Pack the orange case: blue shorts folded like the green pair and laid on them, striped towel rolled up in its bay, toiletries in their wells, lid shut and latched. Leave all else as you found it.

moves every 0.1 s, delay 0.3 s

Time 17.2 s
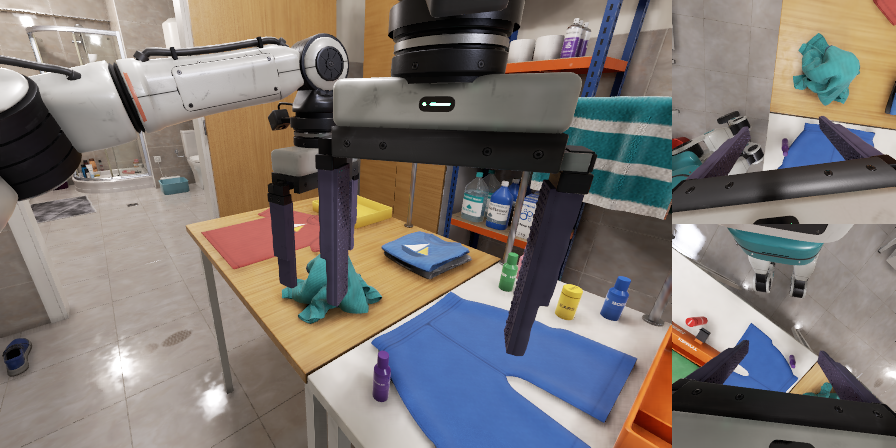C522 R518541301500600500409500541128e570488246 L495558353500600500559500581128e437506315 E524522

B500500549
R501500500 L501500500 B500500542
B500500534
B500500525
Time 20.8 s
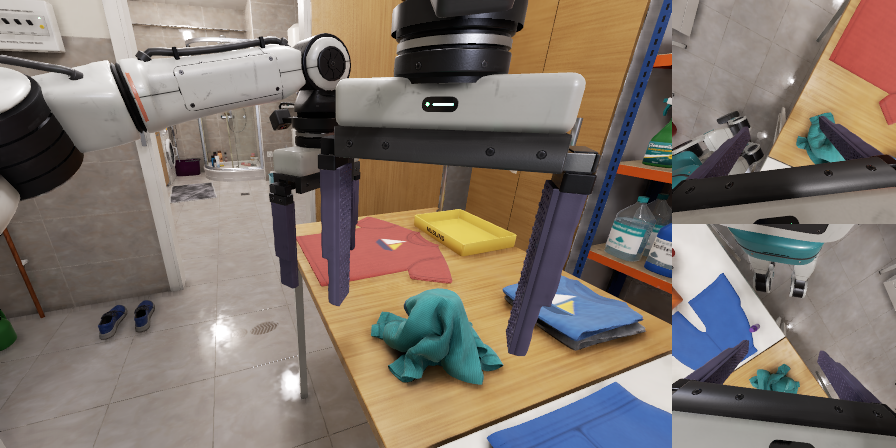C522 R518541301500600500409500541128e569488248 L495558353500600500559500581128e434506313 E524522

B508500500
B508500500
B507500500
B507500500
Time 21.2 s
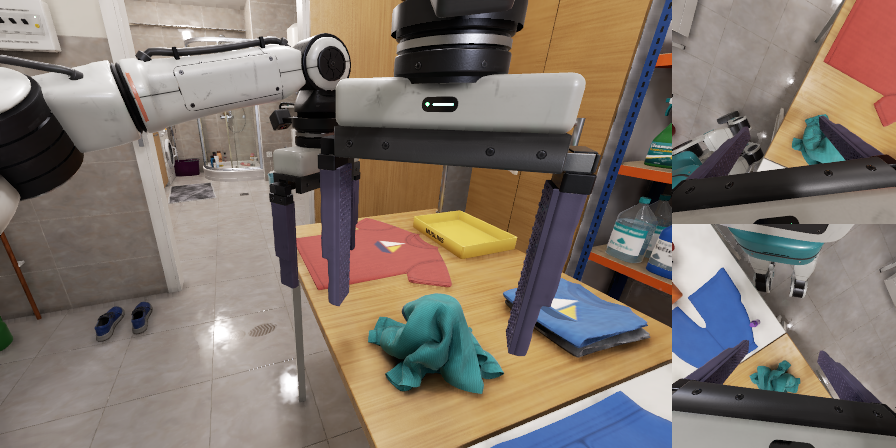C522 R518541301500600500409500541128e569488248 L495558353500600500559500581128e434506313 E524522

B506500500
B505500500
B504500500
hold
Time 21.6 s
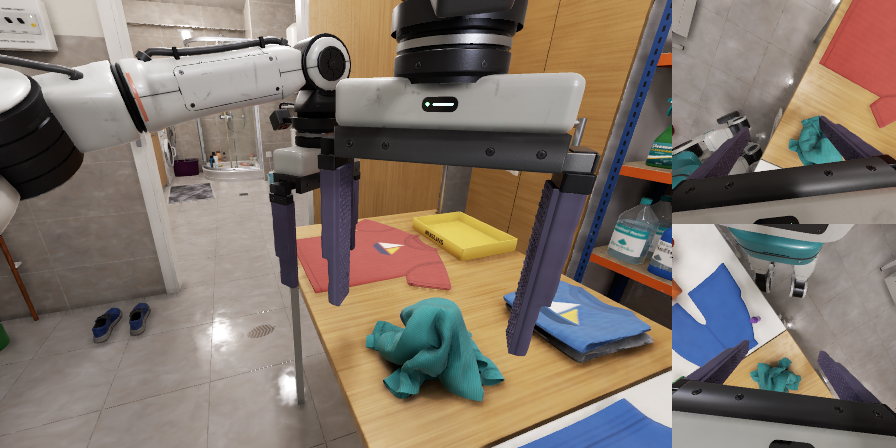C522 R518541301500600500409500541128e569488248 L495558353500600500559500581128e434506313 E524522

B502500500
hold
hold
hold
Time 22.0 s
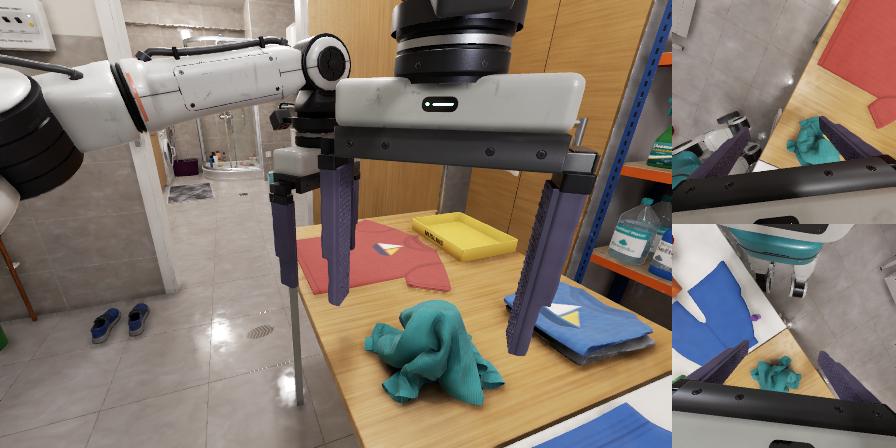C522 R518541301500600500409500541128e569488248 L495558353500600500559500581128e434506313 E524522

hold
hold
hold
hold
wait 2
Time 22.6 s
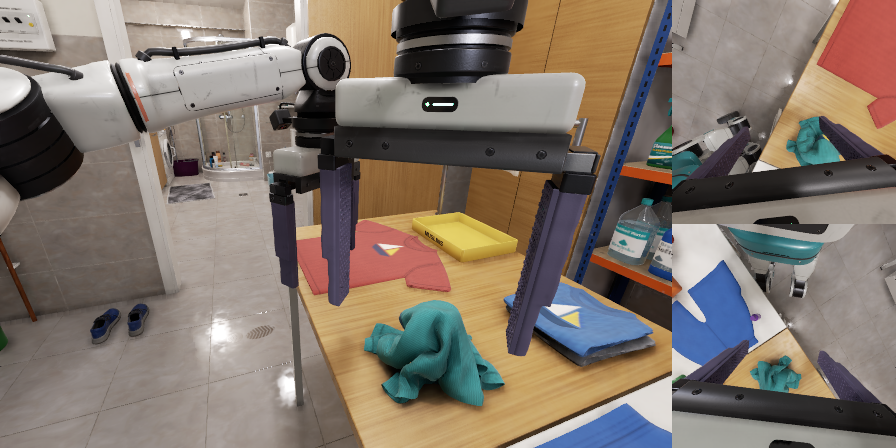C522 R518541301500600500409500541128e569488248 L495558353500600500559500581128e434506313 E524522

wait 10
B500500497
B500500487
B500500473
R501500500 L502500500 B500500460
B500500449
R501500500 B500500440
B500500433
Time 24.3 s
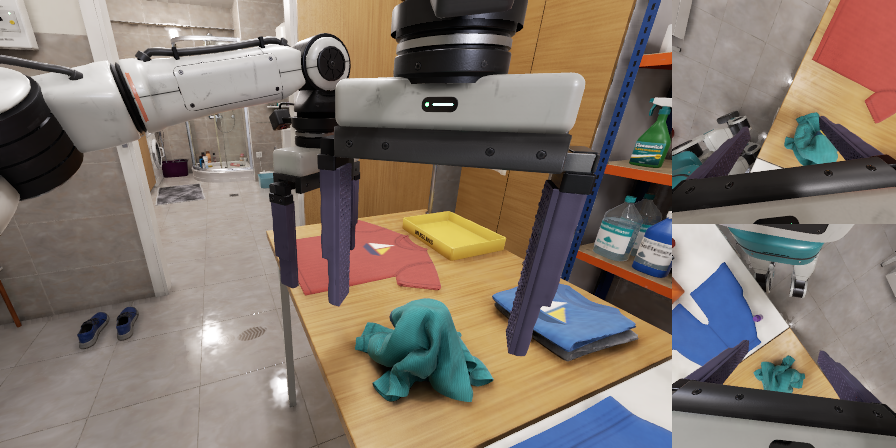C522 R518541301500600500409500541128e570488247 L495558353500600500559500581128e436506314 E524522

R501500499 L501500500 B500500429
B500500428
B500500430
B500500435
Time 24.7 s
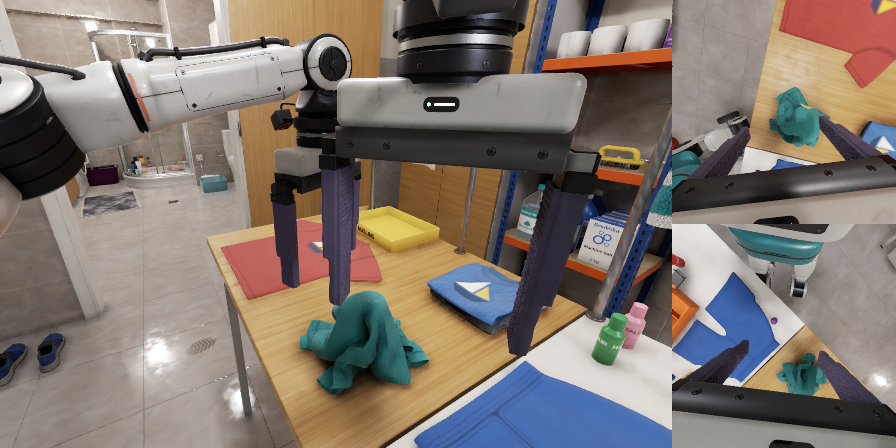C522 R518541301500600500409500541128e570488248 L496558353500600500559500581128e435506313 E524522

B500500442
B500500452
L499500500 B500500463
R499500501 B500500476
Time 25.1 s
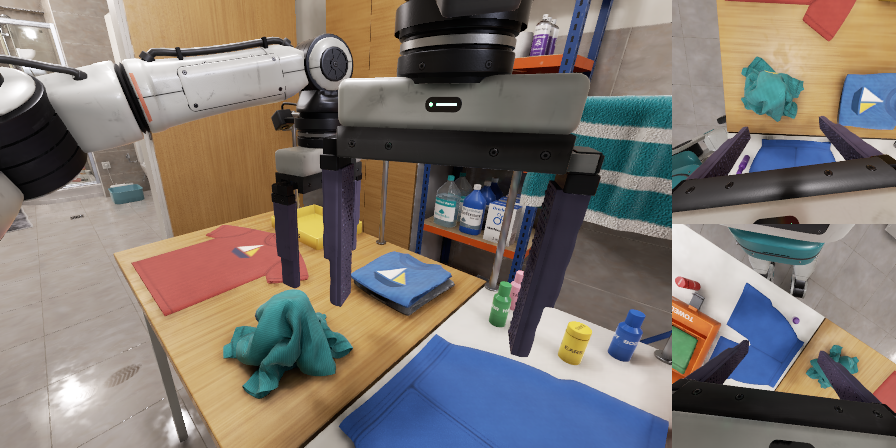C522 R518541301500600500409500541128e570488248 L496558353500600500559501581128e435506313 E524522

L499500500
R499500500 L498500500
hold
hold
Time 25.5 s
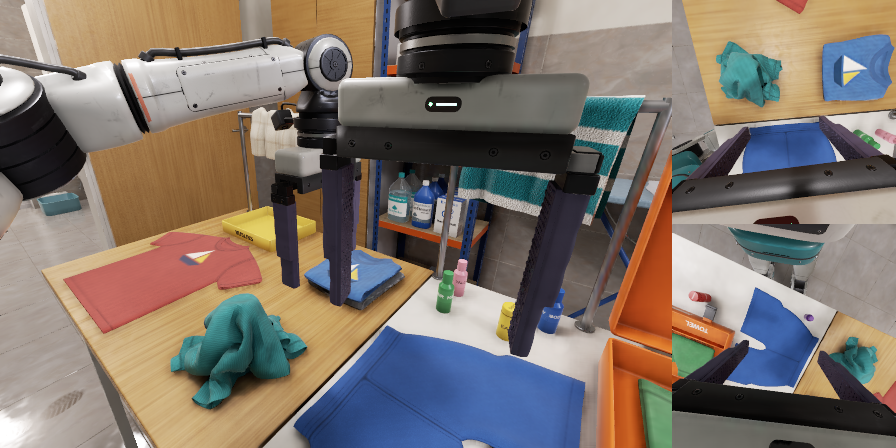C522 R518541301500600500409500541128e570488248 L496558353500600500559500581128e435506313 E524522

R500500500
hold
hold
E493505
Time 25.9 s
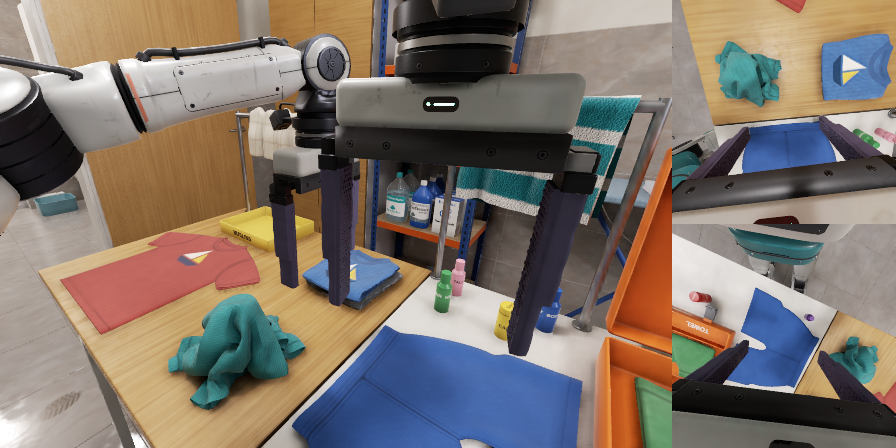C522 R518541301500600500409500541128e569488248 L495558353500600500559500581128e434506313 E524522

E471520
E440541
E414559
E405566
E418557
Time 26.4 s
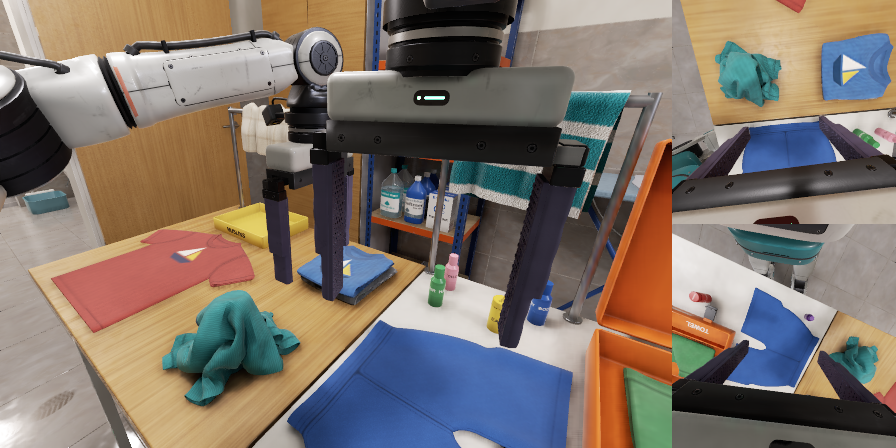C523 R515540302500600500407500537128e569488251 L491557353500600500556500583128e431506311 E522524

E447537
hold
hold
hold
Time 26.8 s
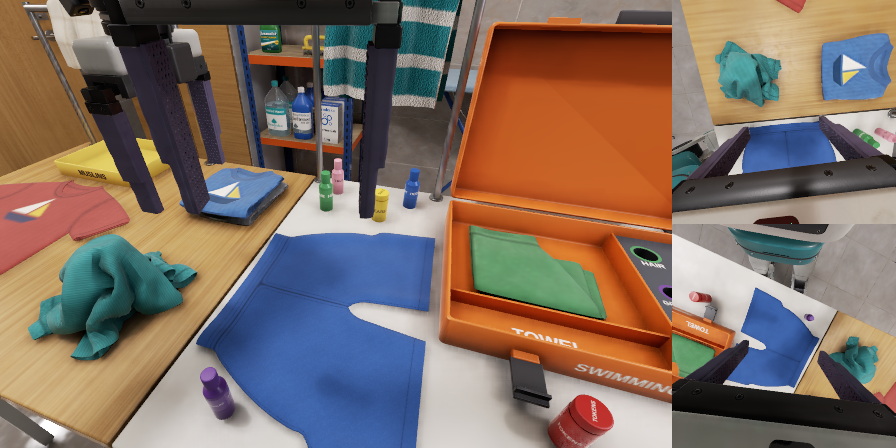C538 R487535303500600500400500501128e555482276 L445552342500600500521500598128e405500281 E500538

hold
hold
hold
R509503509500508500494 L503505503500500500494
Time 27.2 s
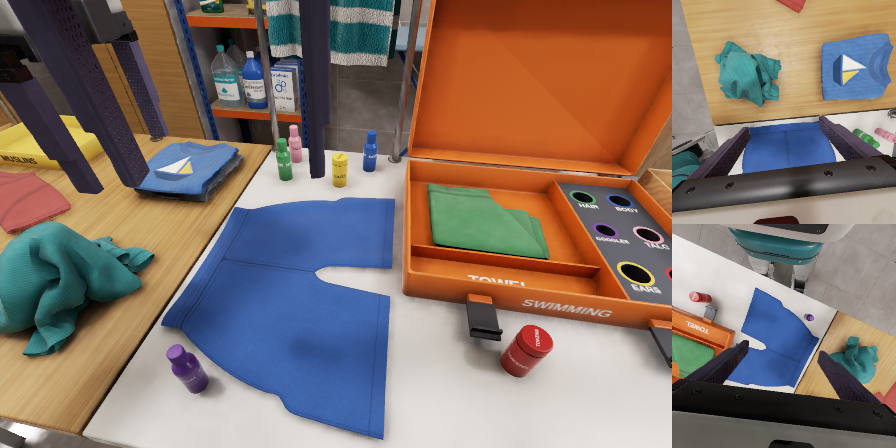C542 R480533302500600500400500492128e551480281 L435550337500600500512500599128e401499273 E495542

R518506517500515500487 L507510505500500500488
R522509521500518500500 L509512506500501500500
R520509520500518500487 L508511506500501500490
R519509519500518500500 L507511506
R519510519500518500494 L508511506500500500494
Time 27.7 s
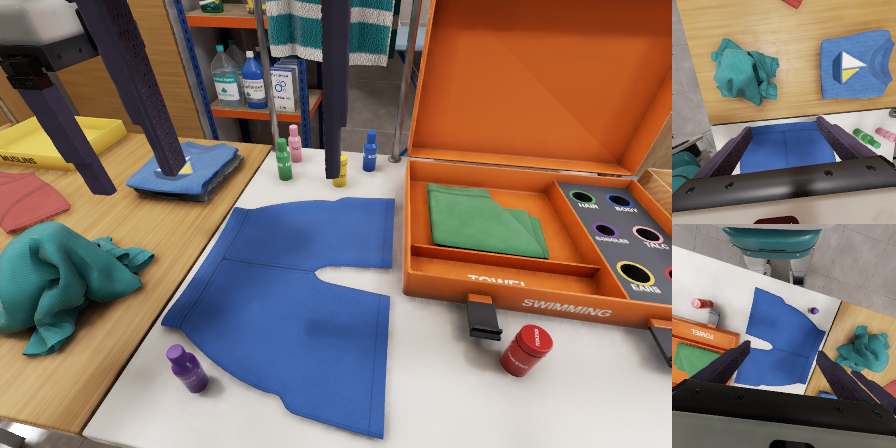C542 R485535307500600500400500507115e554481282 L437553339500600500513500599116e402499274 E495542

R519511520500517500500e511501501 L509512505
R518511519500517500493 L508512506500501500494
R517511518500518500500 L507511506
R516513519500518499494 L508511505501501500494
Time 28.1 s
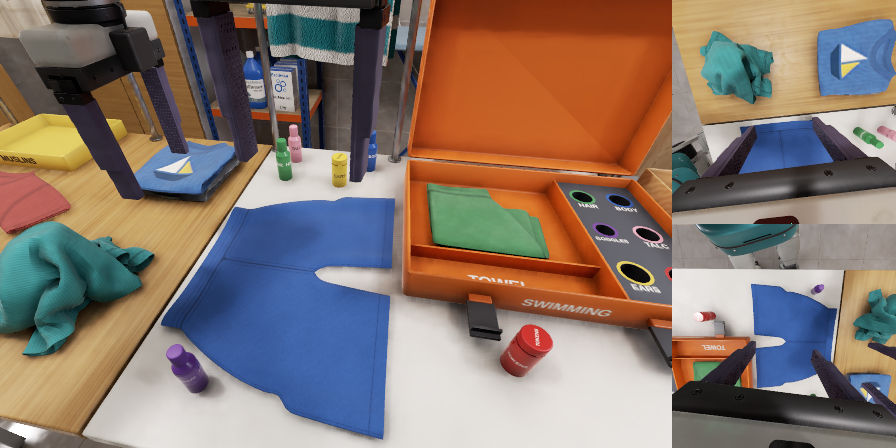C542 R494540316500600500406500534103e561482284 L440558341500600499513501599104e404502277 E495542

R515513519500518499500 L508511506
R514513519501518500493 L508511506500500500494
R514514519501517500500 L508512506e507502505
R514514518500517500494 L508512506500501500494
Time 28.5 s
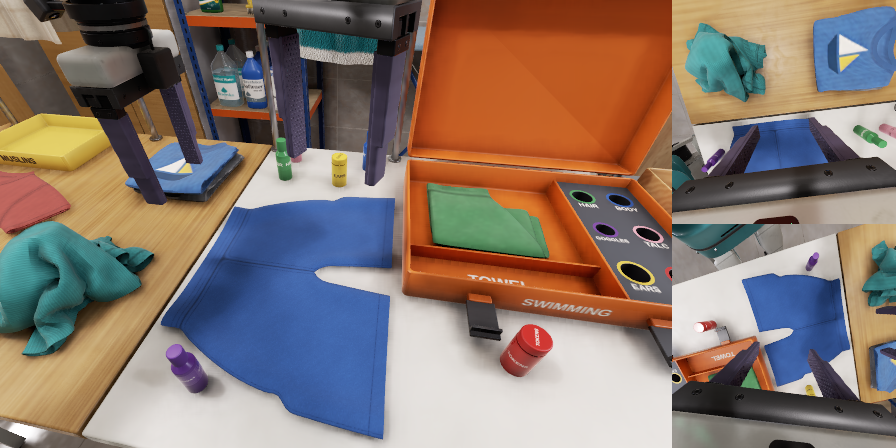C542 R502545325500600499419501559090e565483285 L444563344500600500515500599092e406504279 E495542

R512514518500518500500 L507511505
R511515519500518500493 L508511505500501499494
R510515519501517500500e499504503 L508511506
R510515518501517500496 L508512506501500500494
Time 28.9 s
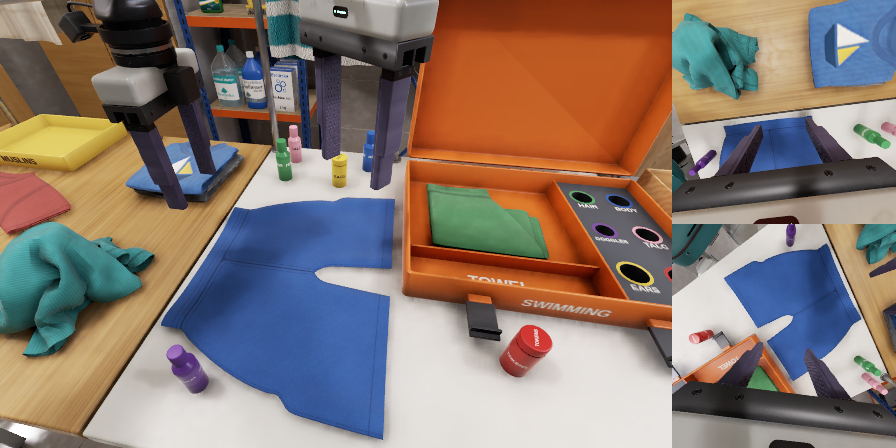C542 R508551333500600500438500579077e567486287 L447569346500600500515501599080e409505282 E495542

R509515518500515500500 L508512506
R509517518500513500496 L508511506500501500494
R508518518501512500500 L508511506
R507518517501512500495e502515511 L508511505500500500494
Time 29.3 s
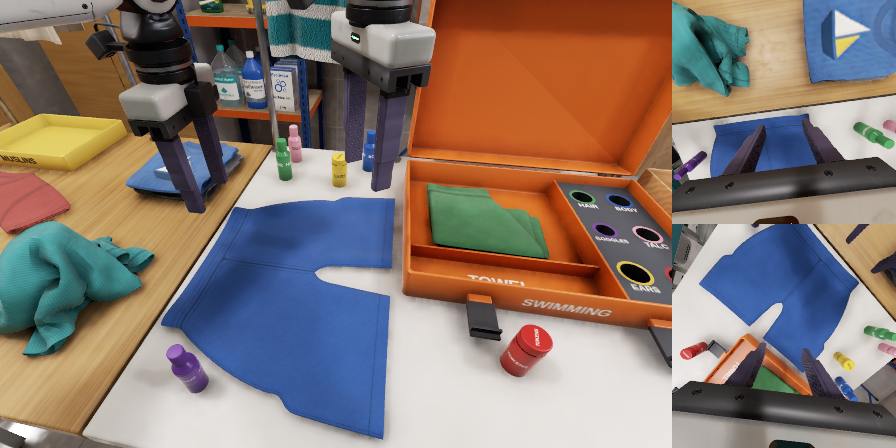C542 R512558341500600500462500592066e567488289 L451574349500600500516500599068e412508285 E495542

R507519517500512500500 L508511506
R508521517500512500496 L507512506500501500494
R507522517500512500500 L508512506
R506522517501512500496e500519511 L508511506501500500494
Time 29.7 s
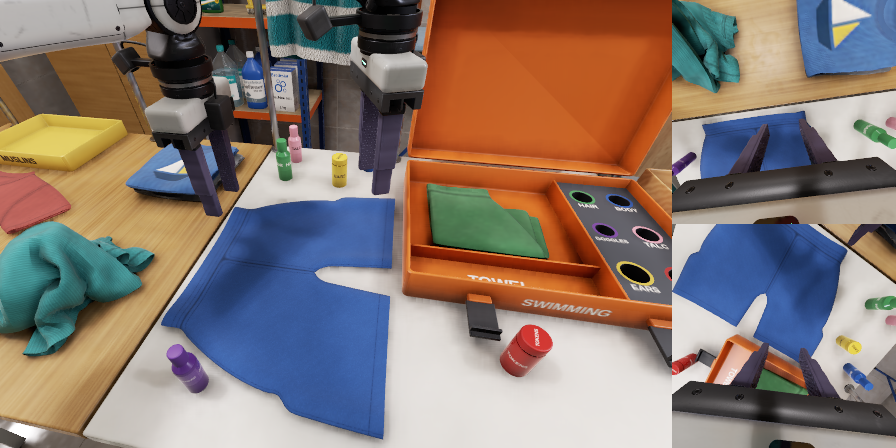C542 R515565348500600500478500598057e567494294 L454578351500600500517500599056e415511287 E495542

R506523517501512500500 L508511505
R505524516500512500495 L507510505500500500500
R504524516500512500500 L505507504
R503523515501512500500
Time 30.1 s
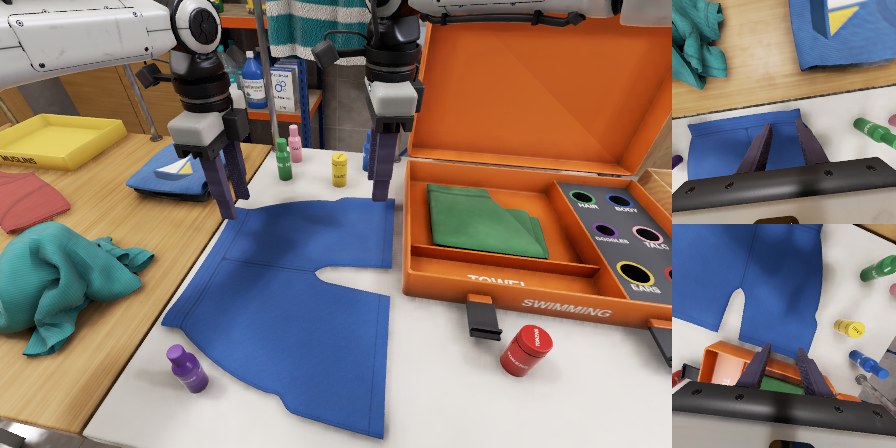C542 R519576357500600500499500600049e566501298 L458584354500600500517500598044e419514290 E495542

R502514509501507500500
hold
hold
hold
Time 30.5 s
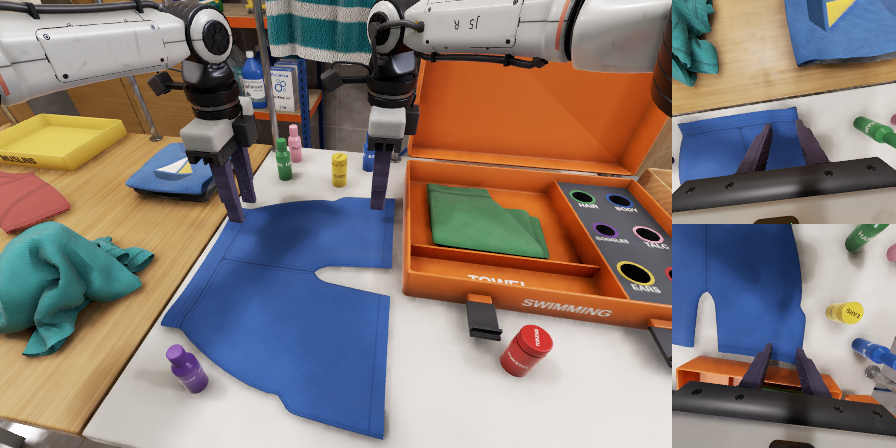C542 R521586363500600500516500599044e564509302 L460587355500600500517500598044e422516291 E495542

R501503501 L499503500e500498499
R501507501 L499507500
R501509501 L500508500
R500508501 L500509500
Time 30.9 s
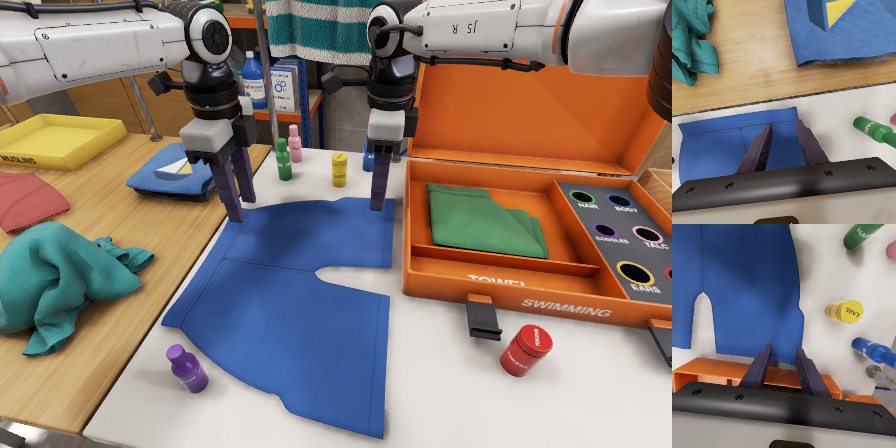C542 R521587363500600500517500599044e564510302 L460587355500600500517500598044e421516291 E495542

R500508501 L500509500
R500509500 L500509500
R501509500 L500508500
R501508501 L500508500
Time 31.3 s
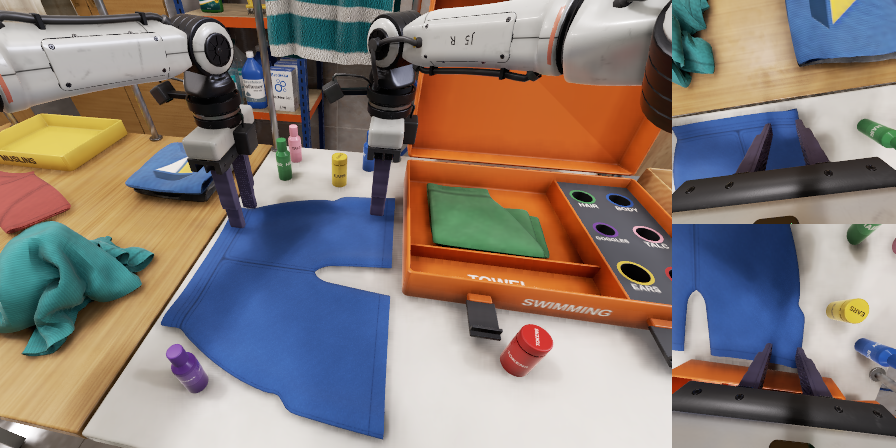C542 R521590364500600500517500599044e564511303 L460590355500600500517500598044e421517291 E495542

hold
hold
L500502500
hold
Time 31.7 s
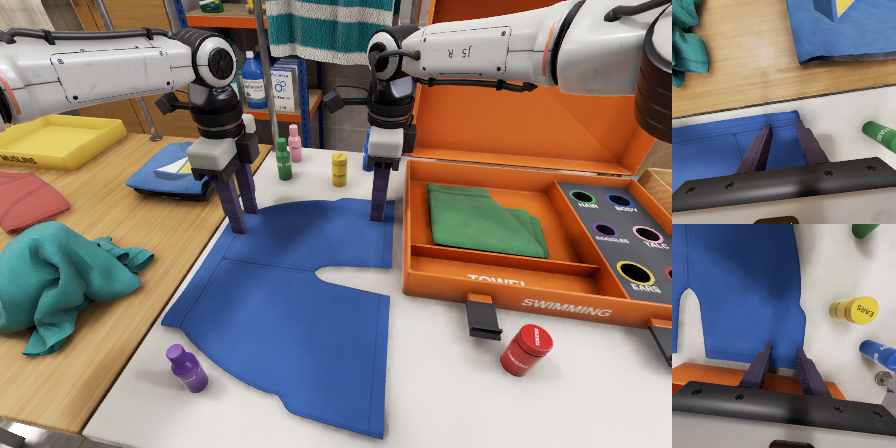C542 R521593364500600500517500599044e564513303 L460593356500600500517500598044e421519292 E495542

R500502501500500500492 L500502500500501500492
hold
R500502500500500500492
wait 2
L500502500500500500503
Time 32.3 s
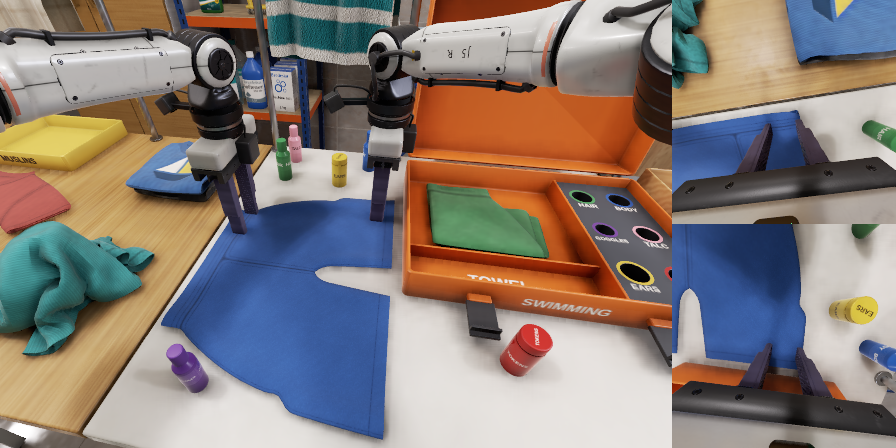C542 R521593364500600500517500599044e564513304 L460593356500600500518500598044e421519292 E495542

R500502501500500500495 L500502500500500500496
hold
hold
hold
hold
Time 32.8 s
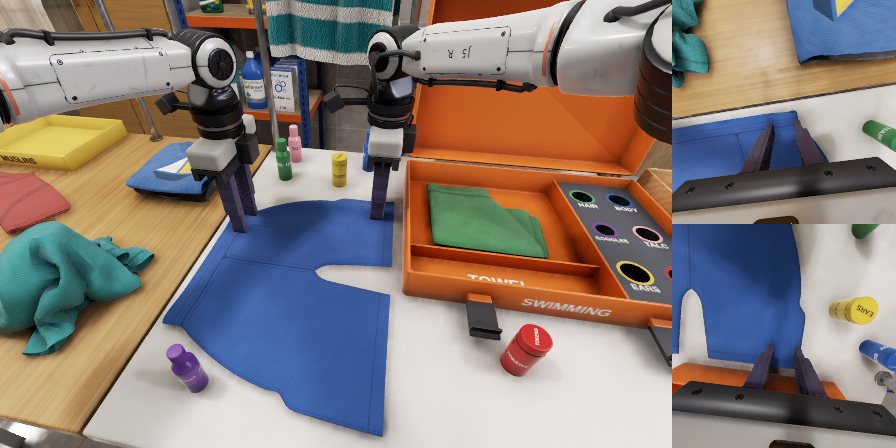C542 R521593364500600500517500599036e564513304 L460593355500600500518500598037e421519292 E495542

hold
R501502500500500499494 L499502501500500500493
hold
hold
R500502500500500500495 L500502500500500500495
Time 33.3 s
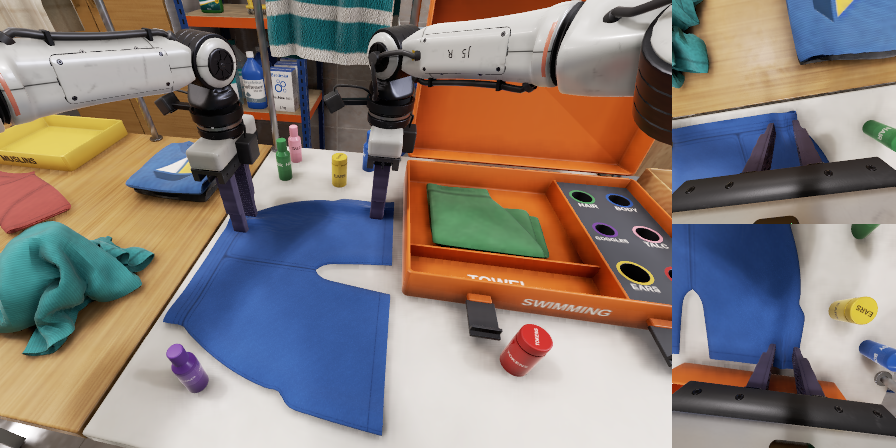C542 R521593364500600500517500599031e564513304 L460593355500600500518500598032e421519292 E495542

hold
hold
R501502501500500500493 L499502501500500500493
hold
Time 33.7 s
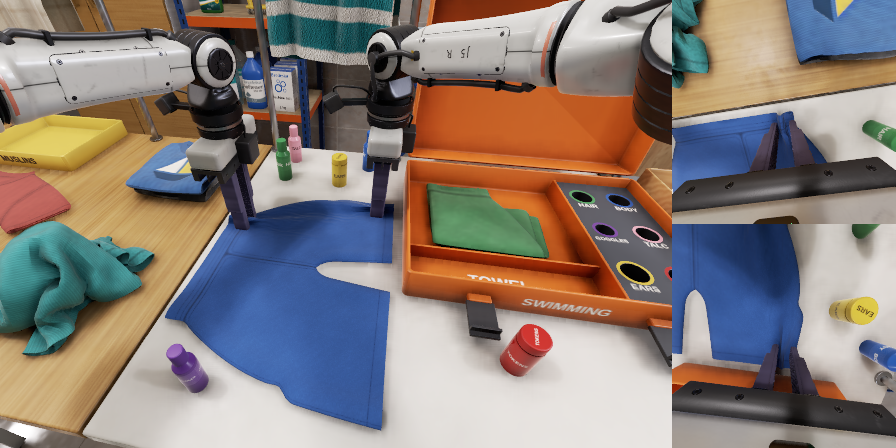C542 R521593364500600500517500598021e564513303 L460593355500600500518500598021e421519292 E495542

hold
R501502500500500500496 L499502500500500500496
hold
hold
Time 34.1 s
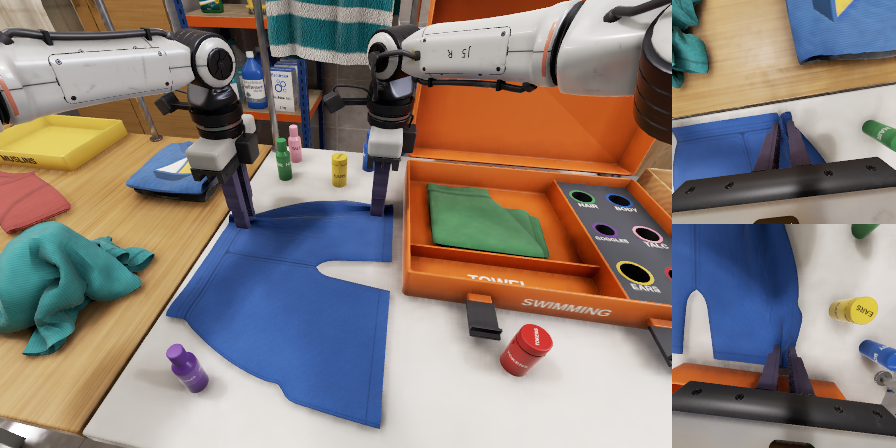C542 R521593364500600500517500598014e564513304 L460593356500600500518500598014e421519292 E495542

R500502500500500499495 L499502501499500501495
R500502500500500499495
R501502501499500500503 L499504500500500500500
L499503500
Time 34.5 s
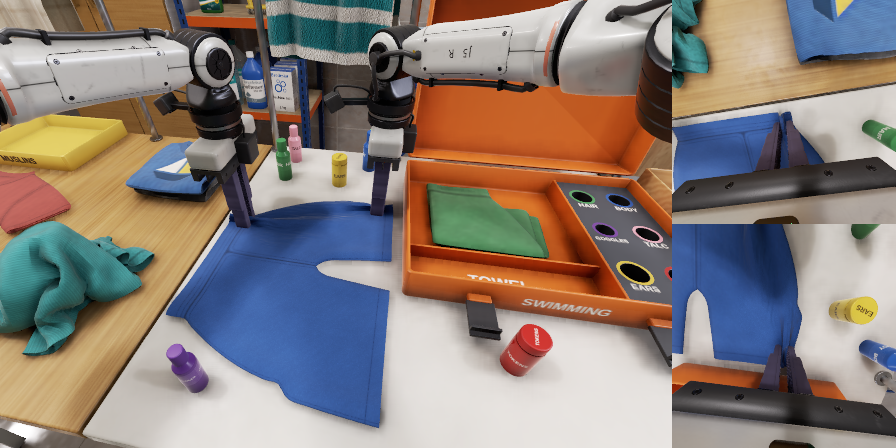C542 R521593364499600500517500599011e564513303 L460593355501600501518499598011e420519292 E495542

R501502501500500500495
L499503501500500501490
hold
hold
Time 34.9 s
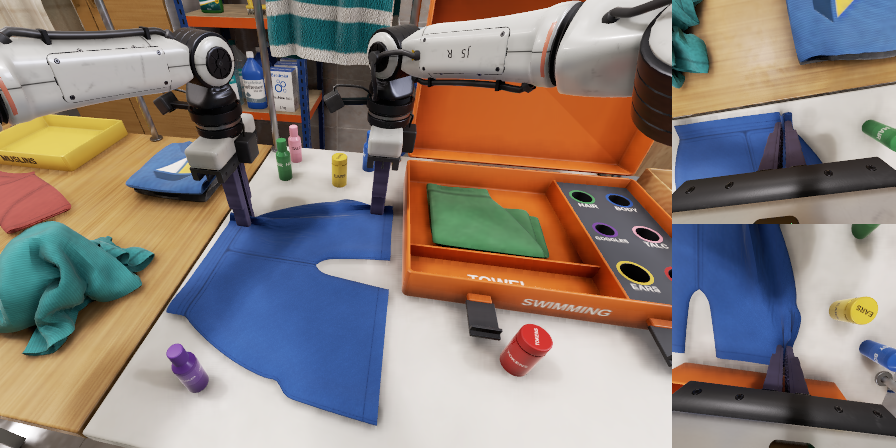C542 R521593364500600500517500598005e564514304 L460593356501600500518500598006e420519292 E495542

hold
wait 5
R501493500501500499500 L499499500
R500484500 L499494500501500500500
R500480498502500499500 L499491499502500500500
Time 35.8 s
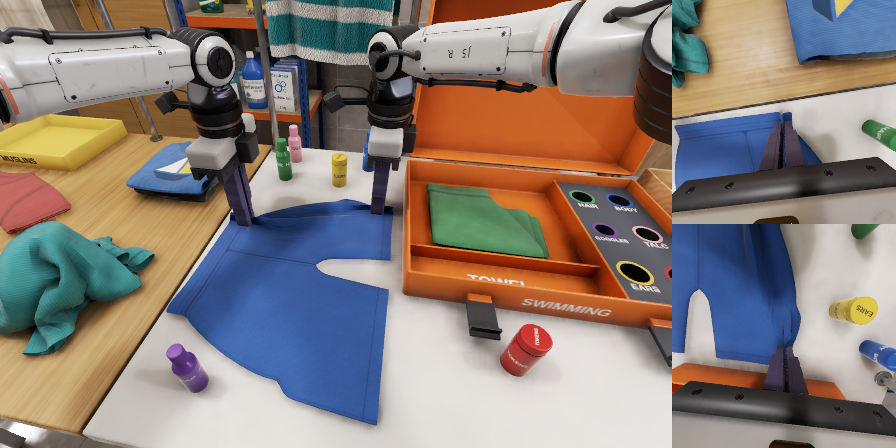C542 R521593364499600500517500598004e564513304 L460593356500600500518500598005e421519292 E495542

R500480496 L499490499502499500500
R500479495502500500500 L499490498502500500500e494491495
R499479493502500500500 L499490497502500499500e493489494
R499478490503500499500 L499489495503500499500
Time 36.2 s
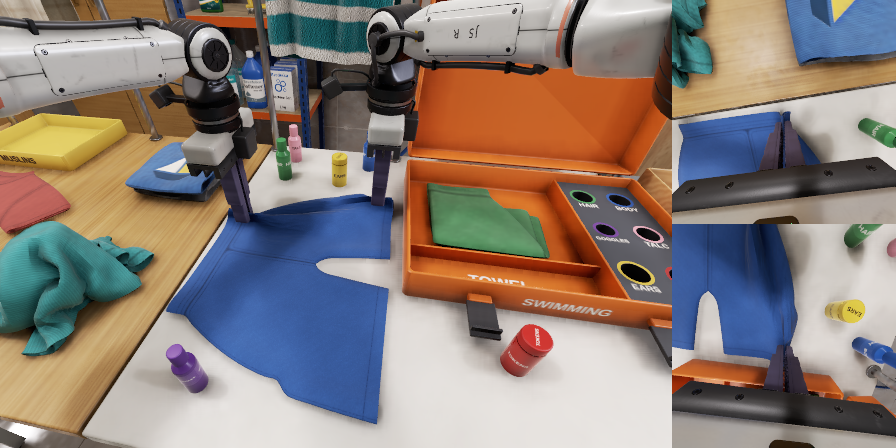C542 R521587363501600502517497598004e565510302 L460590355500600502518498598005e419517291 E495542

R498479488 L498490494503500500500
R497479485502500499500 L498490493502500500500
R496479482503500499500 L498490492502500500500
R496480479503500500500 L498490490503500500500
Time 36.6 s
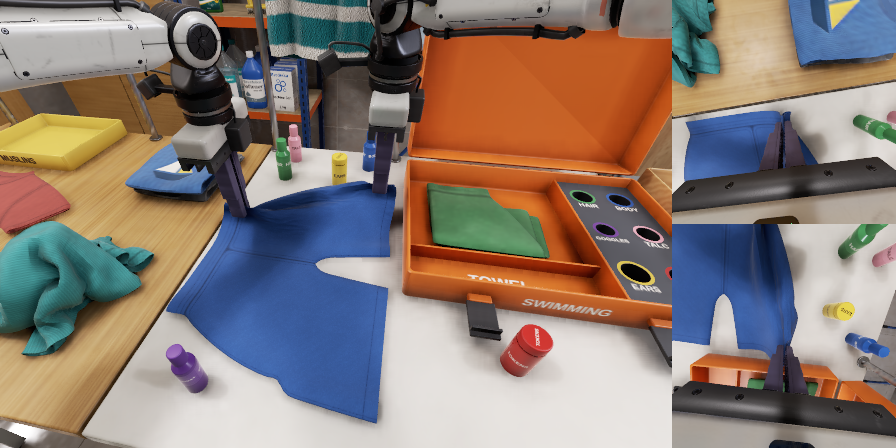C542 R521577360501600506517494598004e567503299 L459585353502600506518494598005e416513288 E495542

R496481476502500500500 L498491489503500499500
R495483473502500499500 L497492488503500499500
R494485471503500499500 L496493487503500500500
R493487468503500499500 L497493485503500500500
